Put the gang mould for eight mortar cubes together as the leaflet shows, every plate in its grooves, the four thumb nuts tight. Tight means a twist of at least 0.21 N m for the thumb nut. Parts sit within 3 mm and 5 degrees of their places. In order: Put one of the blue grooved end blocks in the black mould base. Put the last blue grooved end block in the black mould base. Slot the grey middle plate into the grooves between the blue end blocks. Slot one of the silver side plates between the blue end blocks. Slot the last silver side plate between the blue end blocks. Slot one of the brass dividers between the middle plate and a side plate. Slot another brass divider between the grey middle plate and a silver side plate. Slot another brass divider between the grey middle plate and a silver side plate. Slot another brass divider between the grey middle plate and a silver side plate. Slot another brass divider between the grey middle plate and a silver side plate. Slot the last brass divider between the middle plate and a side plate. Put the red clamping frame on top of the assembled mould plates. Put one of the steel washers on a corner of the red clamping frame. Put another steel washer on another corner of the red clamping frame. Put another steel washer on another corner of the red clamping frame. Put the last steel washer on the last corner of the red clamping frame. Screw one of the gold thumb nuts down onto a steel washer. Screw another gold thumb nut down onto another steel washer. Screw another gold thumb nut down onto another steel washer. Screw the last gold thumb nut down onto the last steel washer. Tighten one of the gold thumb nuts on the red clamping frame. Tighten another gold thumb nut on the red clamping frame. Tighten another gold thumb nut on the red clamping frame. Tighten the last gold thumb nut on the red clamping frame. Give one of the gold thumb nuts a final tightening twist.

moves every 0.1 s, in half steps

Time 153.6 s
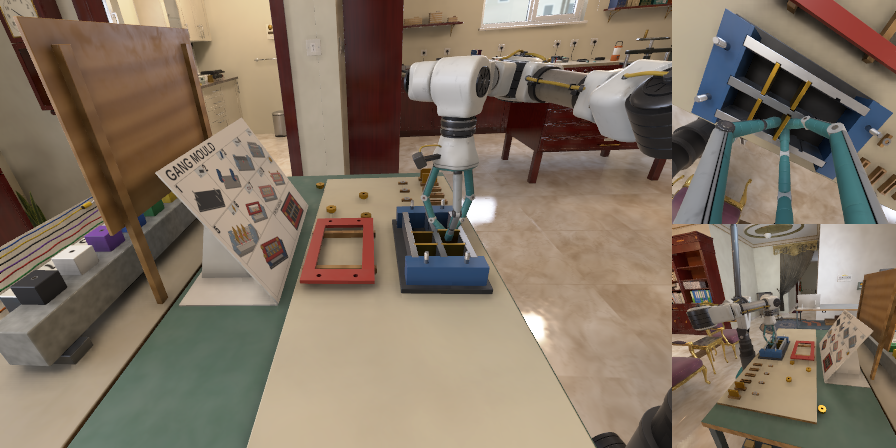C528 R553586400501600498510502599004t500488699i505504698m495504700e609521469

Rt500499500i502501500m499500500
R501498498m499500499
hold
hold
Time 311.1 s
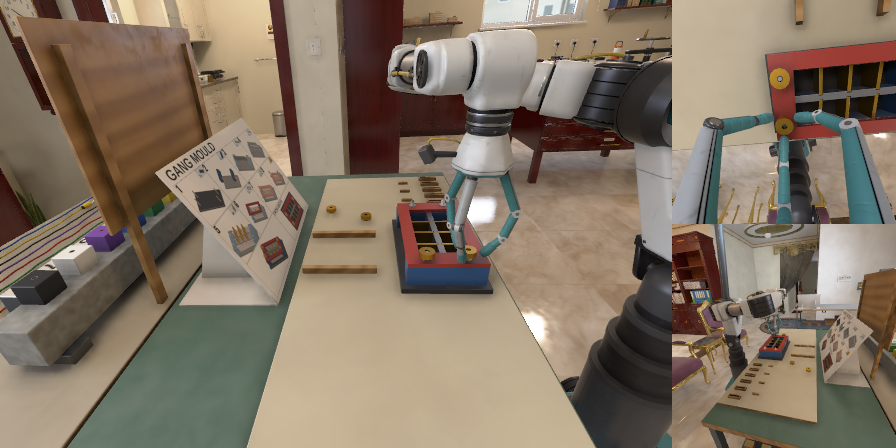C528 R553578372500600500557500582037t500475699i522512699m479513699e544512459

R501500498500364500500
R501500498500364500500e500518504
R503498499500364500500
R503498499500366500500
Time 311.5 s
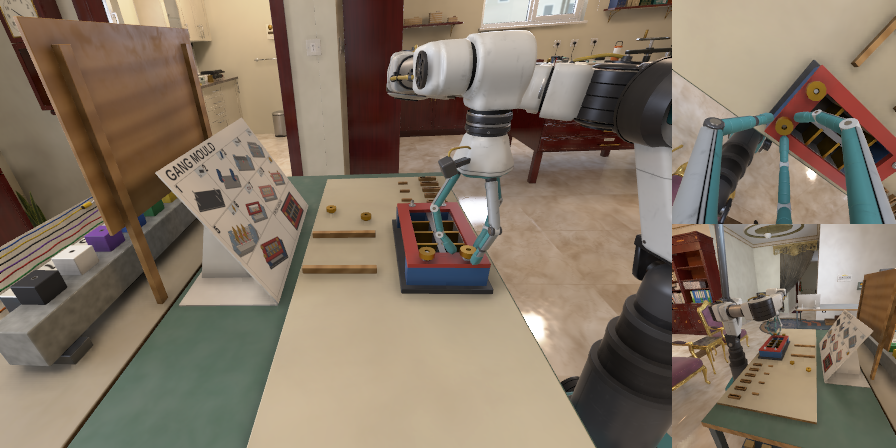C528 R553579372500600500481500598037t500475699i522512699m479513699e543515459

R503498499500366500500
R502498497500364500500e501516503
R504498497502364501500
R502498497500364500500
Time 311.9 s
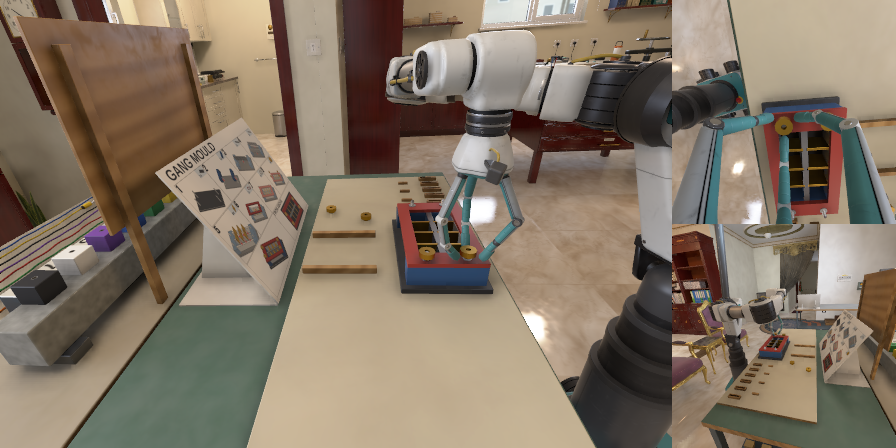C528 R553578372500600500417500556037t500475699i522512699m479513699e543518458

R503498499500364500500
R501500498500364500500e502516505
R501498498500364500500
R504498497502364501500
